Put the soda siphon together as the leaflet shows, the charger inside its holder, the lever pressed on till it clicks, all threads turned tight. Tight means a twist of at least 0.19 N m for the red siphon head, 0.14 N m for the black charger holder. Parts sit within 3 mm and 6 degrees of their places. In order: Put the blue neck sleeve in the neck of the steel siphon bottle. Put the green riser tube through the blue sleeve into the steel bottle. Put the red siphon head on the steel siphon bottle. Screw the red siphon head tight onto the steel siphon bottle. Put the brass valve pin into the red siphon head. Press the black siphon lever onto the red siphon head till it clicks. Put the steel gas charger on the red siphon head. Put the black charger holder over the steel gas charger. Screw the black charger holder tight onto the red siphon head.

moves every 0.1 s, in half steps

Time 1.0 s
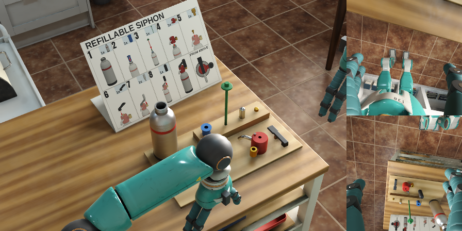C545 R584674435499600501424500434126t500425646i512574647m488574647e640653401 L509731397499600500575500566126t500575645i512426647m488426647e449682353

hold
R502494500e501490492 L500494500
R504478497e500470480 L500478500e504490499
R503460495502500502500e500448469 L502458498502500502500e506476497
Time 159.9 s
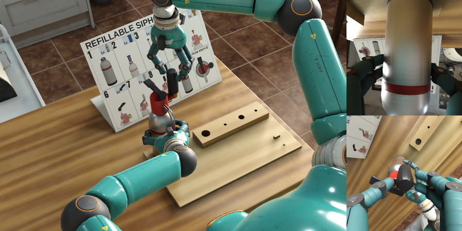C545 R487691483500600500596500470033t500475645i512525646m488525646e558641463 L478739475476544587403500474064t500545645i512464647m488464647e447688370

R500500498498384500500
R500500498500384500500
R500500498500382500500e501508504
R499500496498382500500
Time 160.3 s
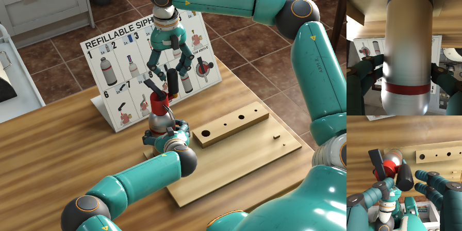C545 R487692483500600500584500554033t500475645i512525646m488525646e558644464 L478738475476544587403500474064t500545645i512464647m488464647e447688370

R499500496498384500500
R502502498498384500500
R502500500498382500500e503506504
R502498500500382500500
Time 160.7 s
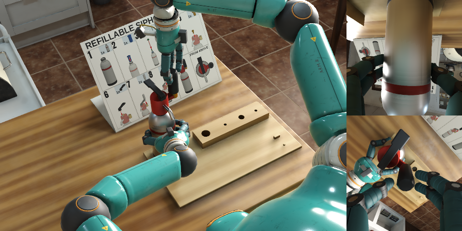C545 R487692482500600500513500599033t500475645i512525646m488525646e558646465 L478739475476544587403500474064t500545645i512464647m488464647e447688370

R502498500500384500500
R502498500498384500500
R502502500498382500500
R500500500500394500500e502506502
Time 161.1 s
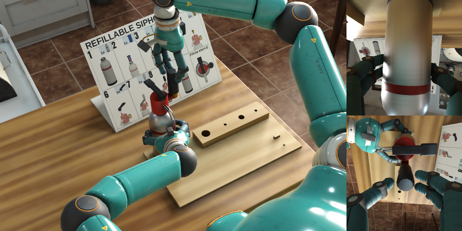C545 R487691482500600500433500574033t500475645i512525646m488525646e558649467 L478739475476544587403500474064t500545645i512464647m488464647e447688370

R502500500500416500500
R500500500500444500500
R500502500498474500500
R500500500
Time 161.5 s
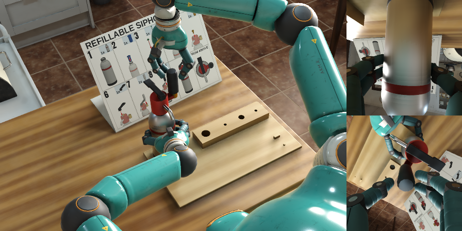C545 R487692482500600500408500538033t500475645i512525646m488525646e558650467 L478739475476544587403500474064t500545645i512464647m488464647e447688370

R500500500500500500500
R500500500
Rt500502500i500499500m500499500
Rt500510497i500492498m500493498
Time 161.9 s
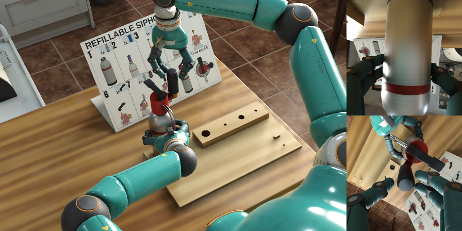C545 R487692482500600500408500538033t500475645i512525646m488525646e558650467 L478739475476544587403500474064t500545645i512464647m488464647e447688370

Rt500505500i500496500m500496500
Rt500503501i500496501m500497501
Rt500497501i500497501m500503501
Ri500496500
Ri500495500
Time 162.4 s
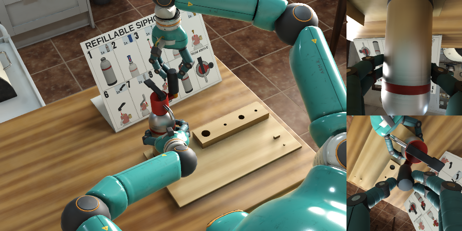C545 R487691482500600500408500538026t500478645i512519647m488523646e558650467 L478739475476544587403500474064t500545645i512464647m488464647e447688370

Rt500507498i500496498m500495499
Rt500517495i500489496m500486497
Rt500522491i500484493m500482494
R500500498500516500500t500516494i500486495m500488496
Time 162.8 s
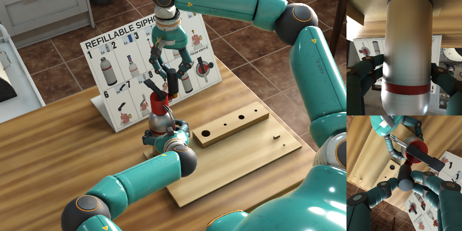C545 R487692482500600500408500538019t500482644i512518646m488519646e558650467 L478739475476544587403500474064t500545645i512464647m488464647e447688370

R500500498500544500500i500485495m500488496
R498500498502574500500
R498500500502598500500e499486494
R498500500500612500500
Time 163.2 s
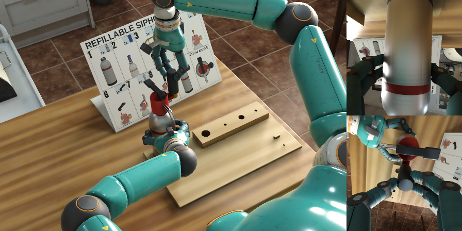C545 R487692482500600500438500578019t500482645i512518646m488519646e558648466 L478739475477544587403500474064t500545645i512464647m488464647e447688370

R498500500500616500500
R498500500502618500500
R498500500502618500500e497488494
R498500500500616500500
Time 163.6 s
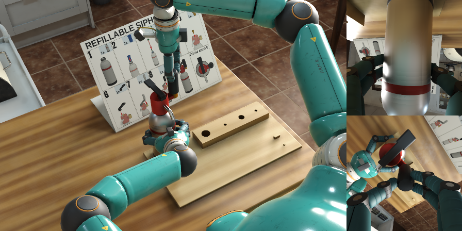C545 R487692482500600500519500598019t500482645i512518646m488519646e558646465 L478739475477544587403500474064t500545645i512464647m488464647e447688370

R498500500500616500500 Lt500463491i500532490m500531491
R498500502502618500500e501484492
R500500502502618500500
R500500502502618500500
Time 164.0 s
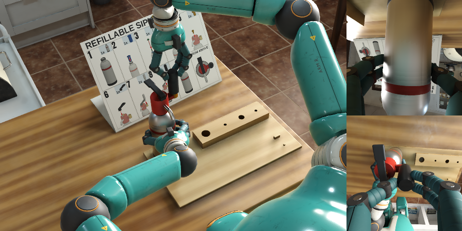C545 R486692483500600500587500549019t500482645i512518646m488519646e558644464 L478739475477544587403500474064t500545645i512464647m488464646e446688370

R500500502502616500500
R500500502500616500500
R502500502500618500500e500482490
R502500502502618500500
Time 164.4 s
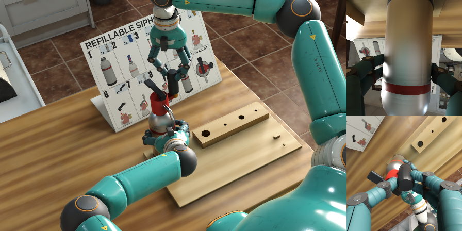C545 R487692483500600499594500465019t500482645i512518646m488519646e558641463 L478739475477544587403500474064t500545645i512464647m488464646e447688370

R502500500502618500500
R502502500500616500500
R502500500500616500500
R504500499502618500500e500482490
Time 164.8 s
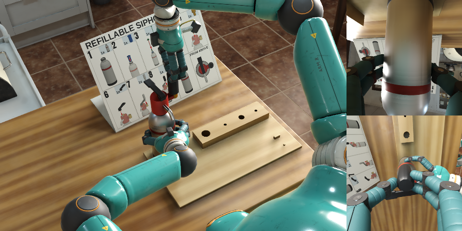C545 R487692483500600500535500406019t500482645i512517646m488519646e558639461 L478739475476544587403500474064t500545645i512464647m488464646e447687370

R504500499502618498500
R502500498500618500500
R502500498500616500500
R502500498502616500500e498482488
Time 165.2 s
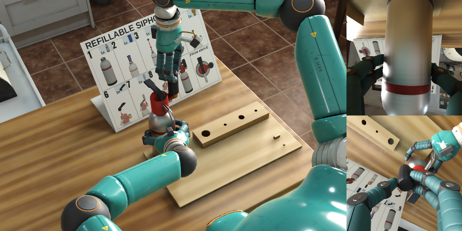C545 R487692483500600500450500413019t500482645i512517646m488519646e558635459 L478739475476544587403499474064t500545645i512464647m488464646e447687370

R502500498502618500500
R502500498500608500500t500516493i500486495
R500500500500586500500
R500500500500556500500
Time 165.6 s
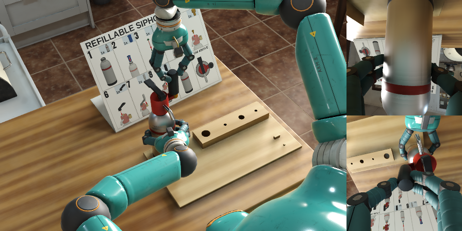C545 R488692483500600500404500472019t500482645i512518646m488519646e557632457 L478739475476544587403499474064t500545645i512464647m488464646e447687370

R500500500500526500500
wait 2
Rt500512495i500489496m500491497
Rt500504499i500496499m500497499
Rt500499500i500501500m500501500
Rt500498500i500502500m500502500
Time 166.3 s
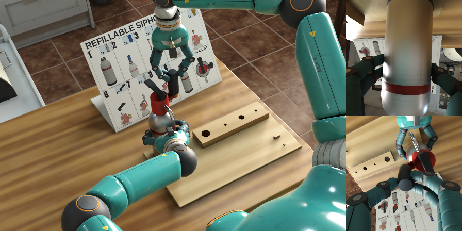C545 R488692483500600500401500483022t500480645i512519647m488520646e557632457 L478739475476544587403500474064t500545645i512464647m488464647e447687370

Rt500497500i500503500m500503500
Rt500496500i500504500m500504500
hold
Ri500503500m500502500
Rt500498500i500502500
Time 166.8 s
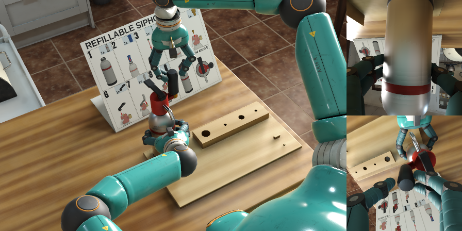C545 R488692483500600500401500483030t500476645i512523647m488524646e557632457 L478739475476544587403500474064t500545645i512464647m488464646e447688370

Ri500502500
hold
Rt500499501m500501501
R500500498500496500500
R500500498500474500500t500499500e498498498
R500500500500448500500
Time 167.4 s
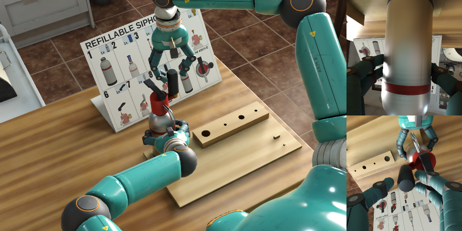C545 R488692482500600500403500475034t500474646i512525647m488525647e557632456 L478739475476544587403500474064t500545645i512464647m488464646e447688370

R500500502500422500500
R500500502500406500500
R500500502500400500500
R498500500498398500500
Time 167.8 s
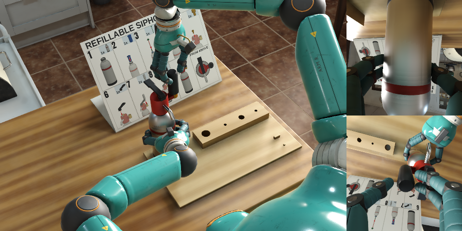C545 R488692483500600500438500422034t500474645i512525647m488525647e558635459 L478739475476544587403500474064t500545645i512464647m488464646e447688370

R498500500498398500500
R498500502500398500500e499506504
R498500500500396500500
R498500498500396500500
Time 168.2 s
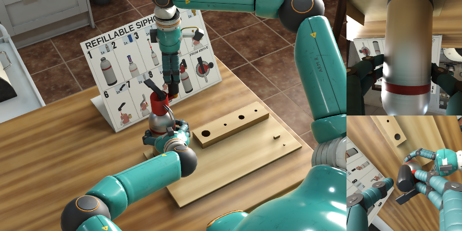C545 R487692483500600500509500400034t500474645i512525647m488525647e558637460 L478739475476544587403500474064t500545645i512464647m488464646e447688370

R498498500498398500500
R498498500498398500500
R498500500500398500500
R498500498500402500500
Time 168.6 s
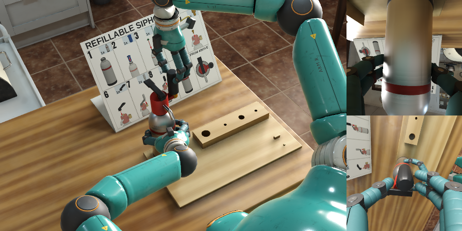C545 R487692483500600500576500435034t500474645i512525647m488525647e558640462 L478738475476544587403500474064t500545645i512464647m488464646e447688370

R500500498498416500500e500504502
R500500498500436500500
R500500498500464500500
hold
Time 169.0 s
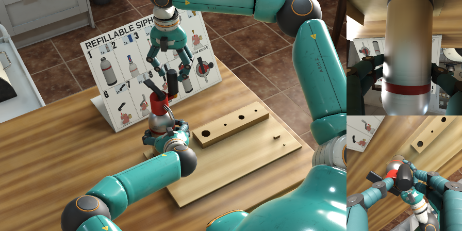C545 R487692483500600500597500477034t500474645i512525647m488525647e558641463 L478739475476544587403500474064t500545645i512464647m488464646e447688370

hold
hold
R498500502t500502499i500498499m500497499
Rt500510498i500492498m500491498
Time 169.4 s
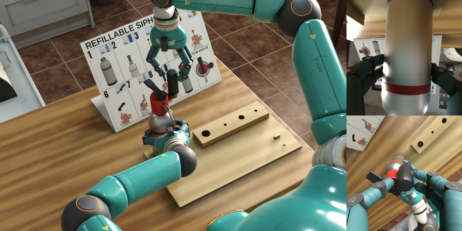C545 R487692483500600500597500477032t500475645i512524646m488524646e558641463 L478739475476544587403500474064t500545645i512464647m488464646e447688370

Rt500504500i500495500m500495500
R500500500t500503501m500496501
Rt500497501i500497501m500502500
Ri500496501
Ri500495500
Rt500501500i500499500m500499500
Rt500516494i500489495m500488496
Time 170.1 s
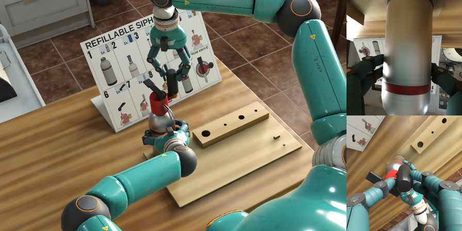C545 R487692483500600500597500477025t500477645i512517647m488522646e558642463 L478738475476544587403500474064t500545645i512464647m488464646e447688370

Rt500529487i500478490m500477492
Rt500528486i500477489m500479491
R500498500500504500500t500524489i500480491m500481493
R500498500500526500500i500481492
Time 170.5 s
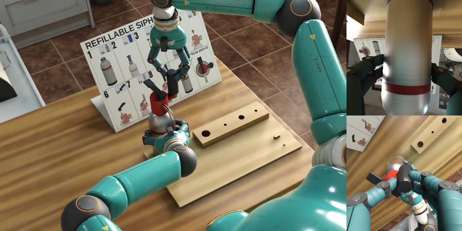C545 R487692483500600500597500476018t500481644i512515646m488518645e558642463 L478738475476544587403500474064t500545645i512464647m488464646e447688370

R500498500502552500500
R500498500502576500500
R502498500500592502500
R502498502500600502500
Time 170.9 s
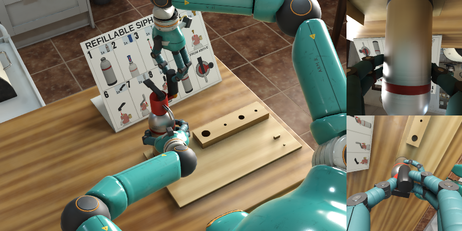C545 R487692483500600500572500431018t500482644i512515646m488518645e558640462 L478738475477544587403500474064t500545645i512464647m488464646e447688370

R502498502502602500500e501486492
R502498500502602500500
R502498500502602500500
R502498500500602500500e498484490
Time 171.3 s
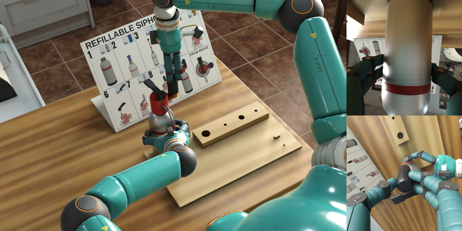C545 R487692483500600500505500400018t500482644i512515646m488518645e558638461 L478738475477544587403500474064t500545645i512464647m488464646e447688370

R502498500500602500500
R502498498502602500500
R503498495502600500500
R505498495502588500500
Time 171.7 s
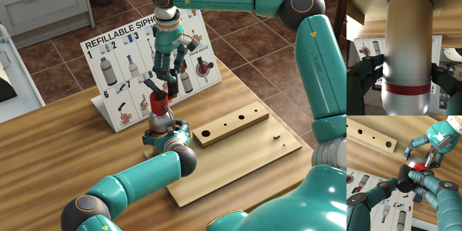C545 R487692483500600500436500423018t500482644i512515646m488518646e558635459 L478738475477544587403500474064t500545645i512464647m488464646e447688370

R505498495500570500500t500526487i500478490m500477491e502482489
R503498495500548500500t500530484i500476488m500474489
R501498496500528500500t500533481i500473486m500471486
R502500498500514498500i500474487
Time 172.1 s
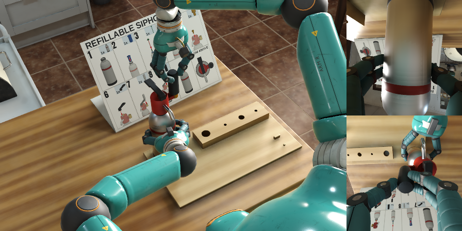C545 R488693482500600500412500452017t500482644i512513645m488519646e558632457 L478739475477544587403500475064t500545645i512464647m488464646e447687369

Rm500469486
Ri500479489m500468485
hold
R500498500500502500500t500533480i500479489m500467484
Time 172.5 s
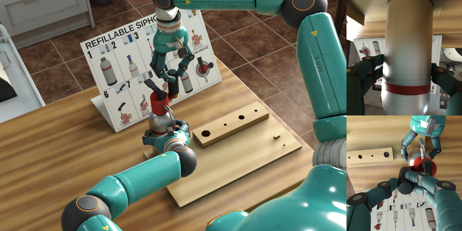C545 R488693482500600500411500454015t500483644i512510645m488520646e558632457 L478739475477544587403500474064t500545645i512464647m488464646e447687370

R500498500500512500500t500534479i500478489m500466483
R500498500502522500500
R500498500502520500500
R500498500500512498500i500481490m500465482
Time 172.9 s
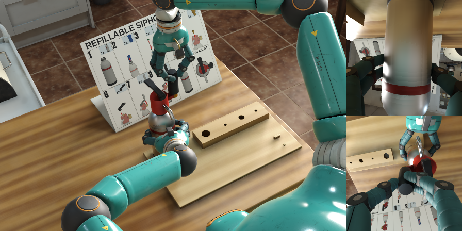C545 R488693482499600500406500465013t500484644i512507644m488520646e558632457 L478738475477544587403500474064t500545645i512464647m488464646e447687370

hold
Ri500484491
R502498500500502500500
hold
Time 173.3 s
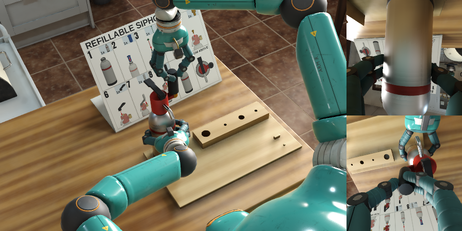C545 R488692482500600500406500467012t500484643i512506644m488520646e558632457 L478738475477544587403500474064t500545645i512464647m488464646e447687370

hold
R500498500t500526486i500488494m500471487
Rt500509496i500496498m500490497
Rt500499500i500501500m500501500
Rt500498500i500502500m500502500
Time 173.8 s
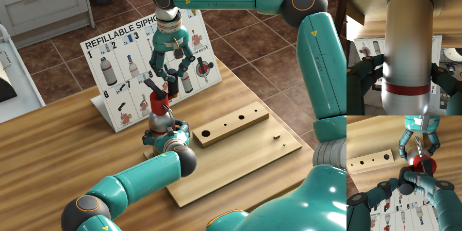C545 R488692482500600500406500467017t500482644i512509644m488523647e558632457 L478738475477544587403500474064t500545645i512464647m488464646e447687370

Rt500497500i500503500m500502500
Rt500496500i500503500m500503500
Rt500492501i500516501m500506500
Ri500520502m500506500
